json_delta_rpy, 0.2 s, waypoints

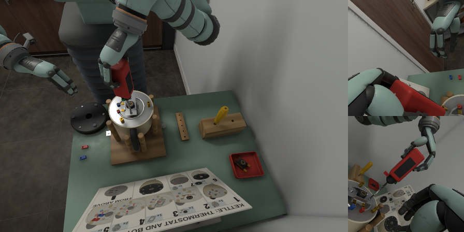R 405 -69 306, 24 35 -91, 52 75 42, 19, tips 12 23 105, 18 55 106, 3 55 105. L 440 80 378, -2 2 -100, -72 69 2, 35, tips 21 -12 105, 17 -61 105, 3 -57 104. Base. Camera 740 130 693, -47 17 -87, 19 98 8

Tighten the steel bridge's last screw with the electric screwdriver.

{"right": {"position": {"x": -0.5, "y": 0.1, "z": 0.3}, "rotation": {"roll": 0.3, "pitch": -0.3, "yaw": 0.4}, "grip": 0.25, "thumb": {"thumb_x": 0.0, "thumb_y": -0.6, "thumb_z": -0.9}, "index": {"index_x": 0.0, "index_y": -0.1, "index_z": 0.0}, "middle": {"middle_x": 0.0, "middle_y": -0.8, "middle_z": 0.3}}, "left": {"position": {"x": 0.0, "y": 0.0, "z": 2.0}, "rotation": {"roll": 0.0, "pitch": 0.1, "yaw": 7.6}, "grip": 0.25, "thumb": {"thumb_x": -15.2, "thumb_y": -36.1, "thumb_z": -12.6}, "index": {"index_x": 0.4, "index_y": 23.9, "index_z": -8.2}, "middle": {"middle_x": 0.1, "middle_y": 8.0, "middle_z": -2.7}}, "base": {"forward": 1.0, "left": -0.1, "turn_left": 0.1}}
